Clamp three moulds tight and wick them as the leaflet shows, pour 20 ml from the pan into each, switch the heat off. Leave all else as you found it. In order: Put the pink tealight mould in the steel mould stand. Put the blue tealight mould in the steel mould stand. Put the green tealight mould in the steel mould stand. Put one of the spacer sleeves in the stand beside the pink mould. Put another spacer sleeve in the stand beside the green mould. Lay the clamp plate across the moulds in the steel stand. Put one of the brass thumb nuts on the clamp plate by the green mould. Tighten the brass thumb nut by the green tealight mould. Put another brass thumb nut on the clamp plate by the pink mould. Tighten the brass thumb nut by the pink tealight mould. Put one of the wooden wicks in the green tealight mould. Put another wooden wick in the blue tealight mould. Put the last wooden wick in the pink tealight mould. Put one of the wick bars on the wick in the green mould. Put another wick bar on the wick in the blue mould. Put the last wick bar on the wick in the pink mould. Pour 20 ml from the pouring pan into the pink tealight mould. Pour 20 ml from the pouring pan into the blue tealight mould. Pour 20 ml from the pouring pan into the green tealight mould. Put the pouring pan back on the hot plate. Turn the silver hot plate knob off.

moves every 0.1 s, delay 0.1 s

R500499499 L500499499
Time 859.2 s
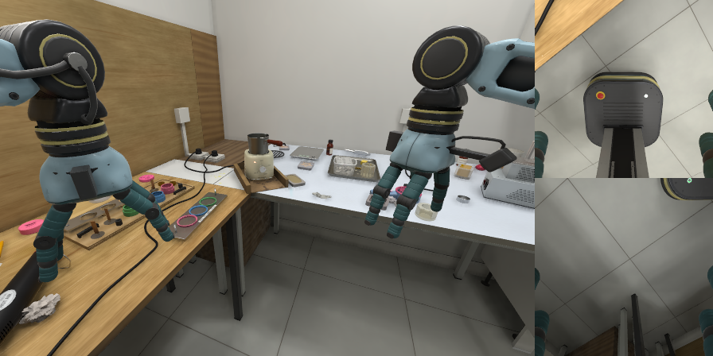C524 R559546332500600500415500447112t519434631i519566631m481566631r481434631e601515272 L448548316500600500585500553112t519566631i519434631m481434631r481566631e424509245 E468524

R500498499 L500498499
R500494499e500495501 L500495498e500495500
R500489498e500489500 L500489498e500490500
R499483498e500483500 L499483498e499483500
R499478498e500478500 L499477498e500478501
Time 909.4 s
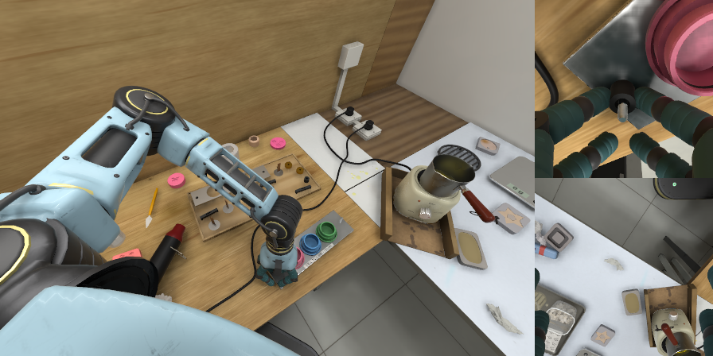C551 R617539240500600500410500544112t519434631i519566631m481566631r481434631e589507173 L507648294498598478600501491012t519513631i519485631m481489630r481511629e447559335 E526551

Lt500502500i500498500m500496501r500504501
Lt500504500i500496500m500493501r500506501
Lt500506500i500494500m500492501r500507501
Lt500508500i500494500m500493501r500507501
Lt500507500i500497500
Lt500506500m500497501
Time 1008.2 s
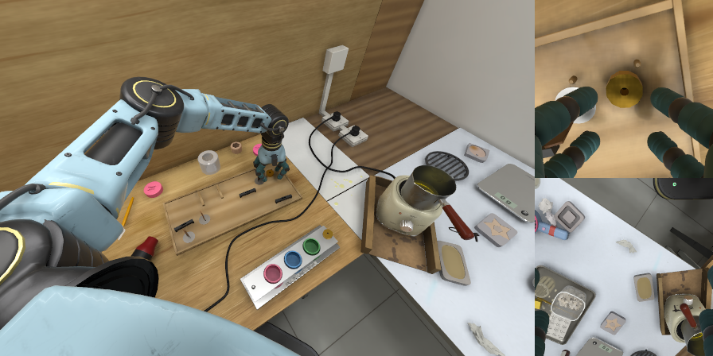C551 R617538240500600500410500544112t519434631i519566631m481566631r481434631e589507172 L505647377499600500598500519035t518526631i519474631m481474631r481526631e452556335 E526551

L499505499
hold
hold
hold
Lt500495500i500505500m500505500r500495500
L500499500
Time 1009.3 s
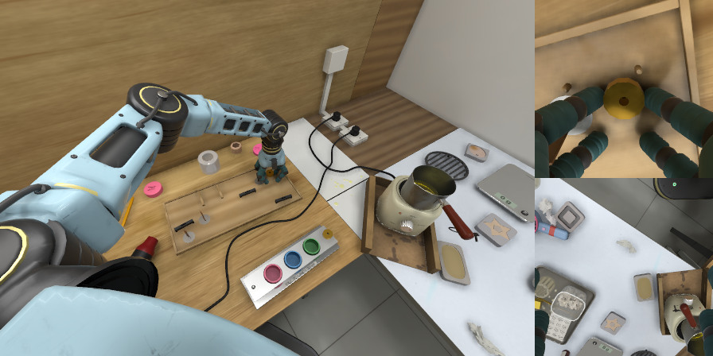C551 R617538240500600500410500544112t519434631i519566631m481566631r481434631e589507173 L505650377500600501598500519024t518520631i519480631m481482631r481518631e453558335 E526551

Lt500489496i500517493m500512495r500487495
Li500517494r500493498
Lt500491497i500514495m500501500r500500501
Lt500492498i500512496m500499501r500502501
Lt500493499i500511497m500497502r500503501
Lt500494499i500510497m500497502r500503501
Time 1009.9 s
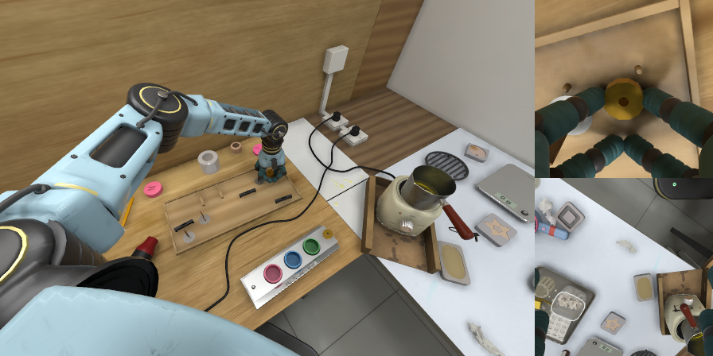C551 R617538240500600500410500544112t519434631i519566631m481566631r481434631e589507172 L505650377500600501598500519022t518519631i519481631m481493627r481507627e453558335 E526551

L499498499t500495499i500508498m500495502r500504502
L499496499t500496499i500506499m500495502r500505502
L499490499t500497499i500505499m500495502r500506502
L500481499i500504499m500495501
L501471494500499500500t500498500r500504501
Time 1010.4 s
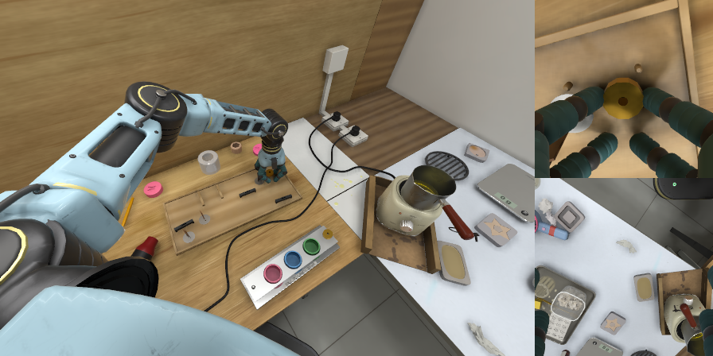C551 R617538240500600500410500544112t519434631i519566631m481566631r481434631e589507172 L505649377500600501598500519023t518519631i519480632m481487630r481513630e452557335 E526551

L502461486500497500500i500504499
L505457473499495500500t500498499
L508459459499492500500t500497499i500505499
L512466446499490500500
L514475435499487501500t500496499i500508498m500502499r500497499e493474497
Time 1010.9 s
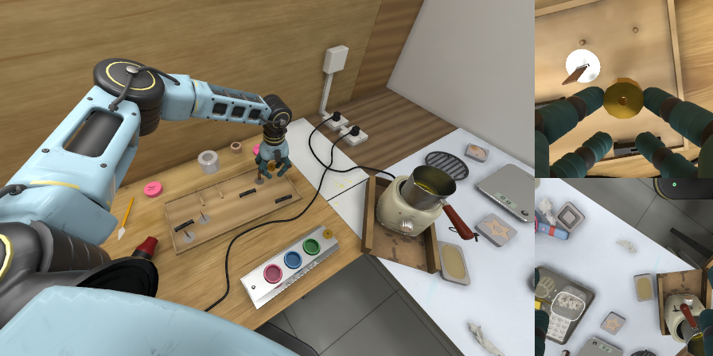C551 R617538240500600500410500544112t519434631i519566631m481566631r481434631e589507172 L507634370500600501597500524024t518519631i519479632m481484630r481517630e446547335 E526551

L515484428499486501500t500495499i500509497m500504499r500496499
L516491425499485501500t500495498
L516497423499485500500i500508497
L517500423499485500500i500506498m500500501r500500499
L516505423499485500500t500496499m500499500r500501500
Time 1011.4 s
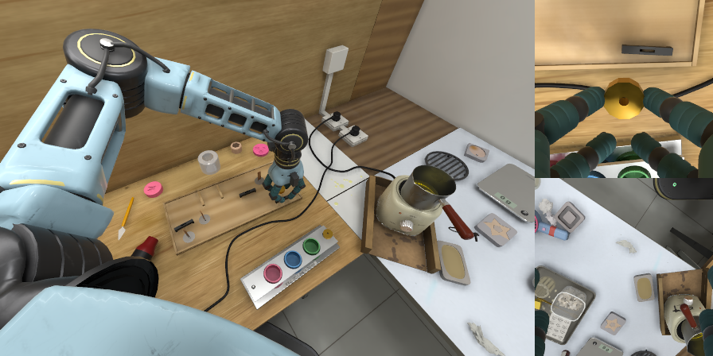C551 R617538240500600500410500544112t519434631i519566631m481566631r481434631e589507173 L514627341499600502590500543023t518519631i519480631m481487629r481513630e445539334 E526551

L516510424499485500500i500507498m500499500r500501500
L515515429499486500500t500495499i500510497m500502499r500498500
L513519436499487500500t500494498m500503499r500497499e541508497
L511519448499490500500t500493498i500511497
L507516462499493499500t500494498i500510497
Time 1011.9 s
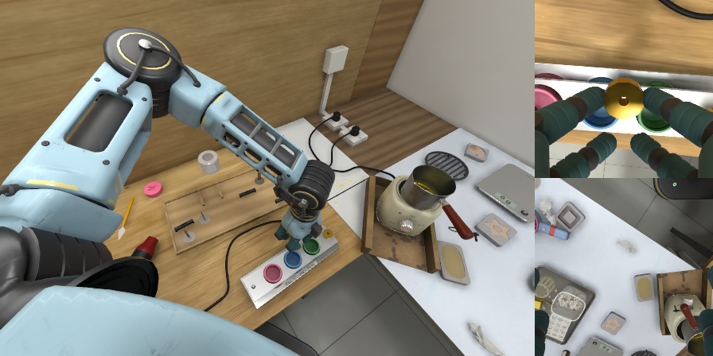C551 R617538240500600500410500544112t519434631i519566631m481566631r481434631e589507173 L521632308499600501578500563023t518519631i519480631m481488629r481512629e463540333 E526551

L503511476499495499500t500495499i500509497m500499500r500501500
L501506488i500508498
Lr500502501
L499500498t500495499i500507498m500498501
Lt500496499r500502501
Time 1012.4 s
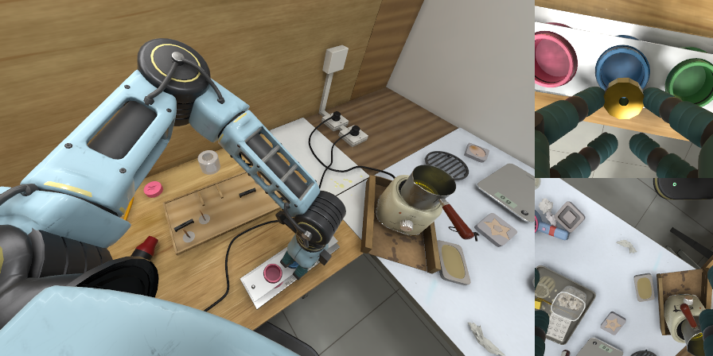C551 R617538240500600500410500544112t519434631i519566631m481566631r481434631e589507173 L523636300500600501574500567023t518519631i519480631m481488629r481513629e467542333 E526551

Li500507498
Lt500497500i500505499m500498501r500503501 B499501500
Lm500497501 B492505500
Li500504499r500503501 B480513500
Lt500498499 B468521500
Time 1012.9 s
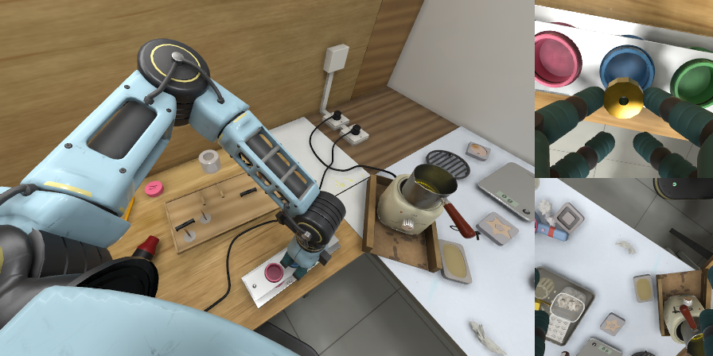C551 R617539240499600499410500544112t519434631i519566631m481566631r481434631e588507172 L522636299499600500574501567023t518520632i519480632m481485630r481515630e466542332 E526551

Li500503499m500498500r500502500 B460527500
B457528500
Lm500498500 B461525500
Lt500496499i500506498m500501500r500498500 B471519500
Lt500494498i500509497m500505499r500495499 B484511500
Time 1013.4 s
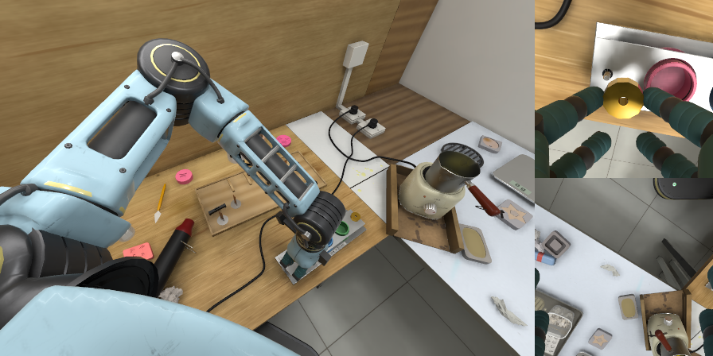C551 R618538240500600500410500544112t519434631i519566631m481566631r481434631e592507175 L524636300500600501574499567024t518520631i519479632m481483630r481517630e470542335 E526551

Lt500493498i500511497m500507498r500494498
Lt500494498i500510497m500505498
Lt500495499i500508498m500501500r500499500
Lt500496499i500507498m500498501r500502501
Lt500497499i500506498m500497501r500503501
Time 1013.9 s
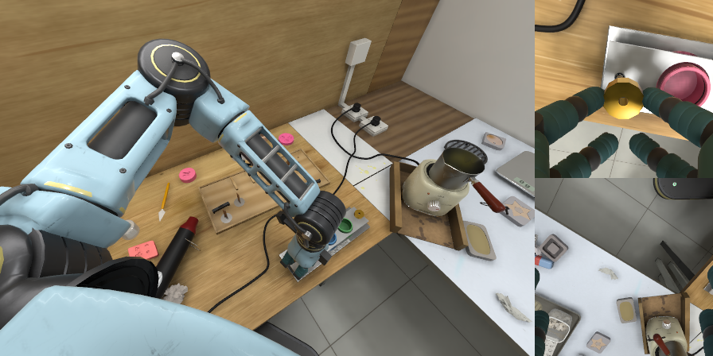C551 R617539240499600500410500544112t519434631i519566631m481566631r481434631e588507173 L523636299499600500574500567023t518519631i519480631m481488629r481512629e466542332 E526551

Li500505499m500496501r500504501
Lt500498499i500504499
hold
Lt500496499i500507498m500502500r500499500
Lt500493498i500511496m500505498r500495498
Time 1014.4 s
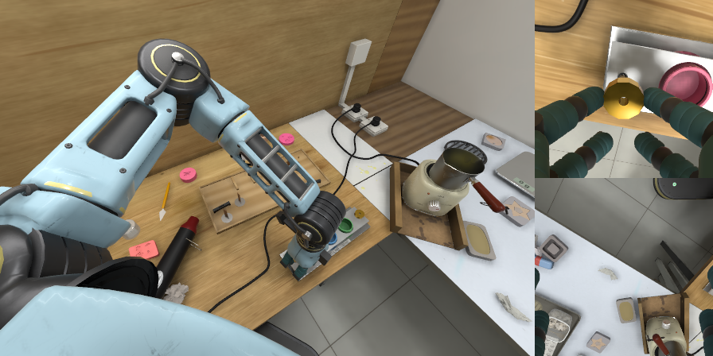C551 R617538240500600500410500544112t519434631i519566631m481566631r481434631e589507173 L523636299500600500574500567024t518520631i519480631m481484630r481516630e467542333 E526551

Lt500492498i500513496m500507498r500493498
Li500512496m500505498
Lt500494498i500510497m500502499r500498499
L499503500t500495499i500508498m500498501r500502501
L498506500499500500500t500496499i500506498m500496501r500504501
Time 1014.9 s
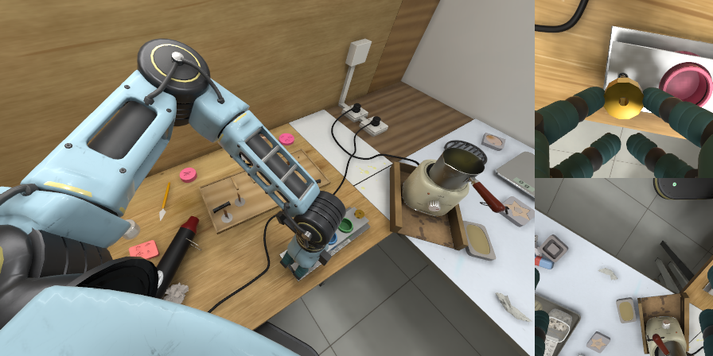C551 R617538240500600500410500544112t519434631i519566631m481566631r481434631e589507173 L523636299500600500574500567022t518519631i519480631m481490628r481510628e467542333 E526551

L497510500498500499500t500497500i500505499m500495502r500505502
L497512501498500499500t500497499m500495501r500505501
L497513501498500499500i500504499
L498511500t500498499m500497501r500503501
L499508500t500497499i500506498m500500501r500500501
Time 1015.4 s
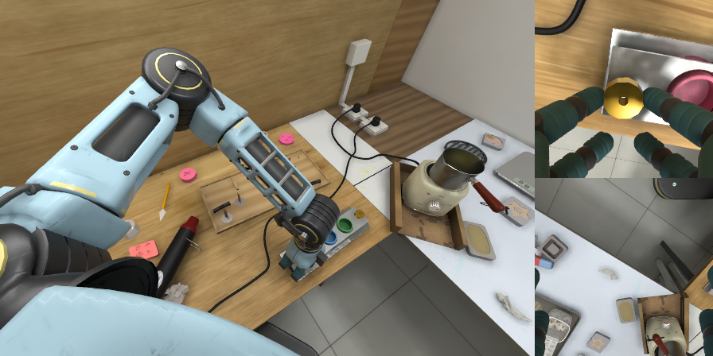C551 R617538240500600500410500544112t519434631i519566631m481566631r481434631e589507173 L522641300500600498574501567023t518519631i519480631m481484630r481516630e466545333 E526551

L499505499t500494499i500510497m500505499r500495499
L499503499t500493498i500512496m500507498r500493498
Li500511497m500505498r500495498
Lt500495498i500508497m500500499r500500499
Lt500496499i500506498m500497501r500503501
Lt500497499i500505498m500496501r500504501
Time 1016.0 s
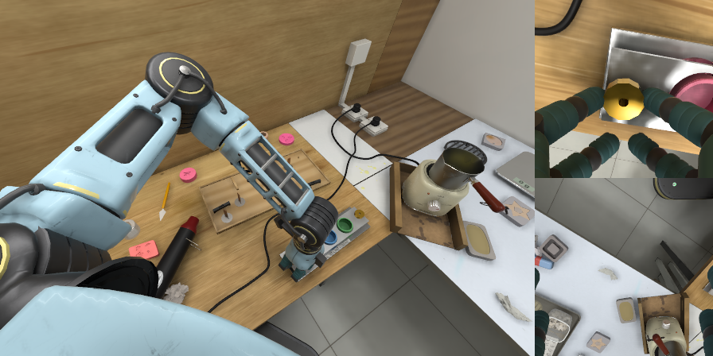C551 R617538240500600500410500544112t519434631i519566631m481566631r481434631e589507173 L522643300500600498574501567023t518519631i519480631m481488629r481512629e467546333 E526551

Lt500496499i500506498m500498501r500502501
Lt500498499i500503499m500500499r500500499
Lt500499500i500501500m500502499r500498499
Lt500502500i500498500m500499499r500501499
Lt500504500i500496500m500496500r500504500
Lt500505500i500495500m500495501r500505501
Li500497500m500495501r500505501
Lt500501500i500499500m500494501r500506501
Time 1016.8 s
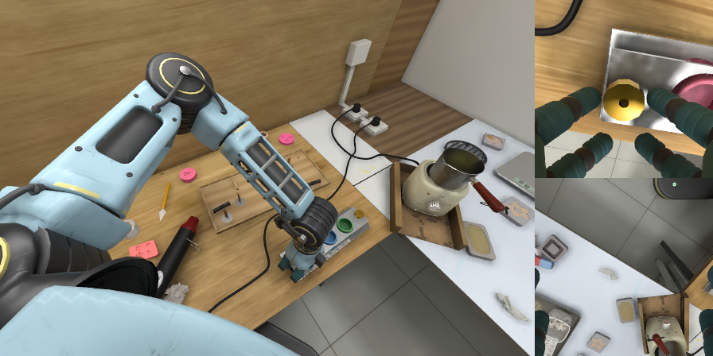C551 R617538240500600500410500544112t519434631i519566631m481566631r481434631e589507173 L522643300500600498574501567032t518524631i519476631m481484629r481517629e467546333 E526551

Lm500494501r500506501
L498500501m500495501r500505501
L497500502m500496501
L495500504501500500500r500502501
L492499506502500500500
